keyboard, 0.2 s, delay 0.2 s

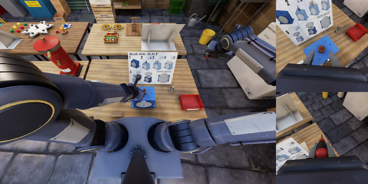R 464 402 485, 31 79 54, 88 -2 -47, 29. L 22 541 299, 39 78 48, 78 0 -63, 50. Base. Head 0 62. Camera 788, 0 88 47, 100 0 0

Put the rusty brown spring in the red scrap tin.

R> x29 L> d8 f15 w9
